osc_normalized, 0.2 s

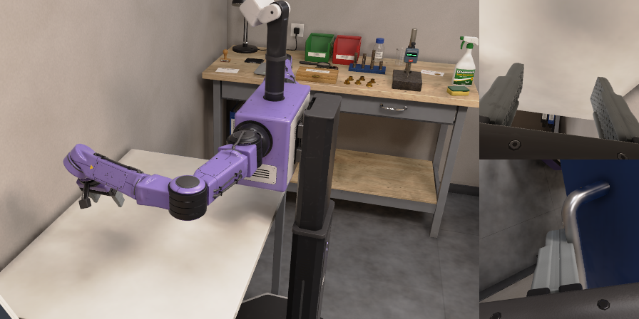R 259 -435 37, 0 49 -87, -1 87 49, 0. L 457 365 338, 1 -50 -87, 100 2 0, 71. Base. Camera -303 1505 1159, 26 -85 -46, -95 -30 2

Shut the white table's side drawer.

[0.002, 0.056, -0.003, 0.000, 0.000, 0.000, 1.00, 0.000, 0.000, 0.000, 0.000, 0.000, 0.000, -0.51, 0.000, 0.000, 0.000]
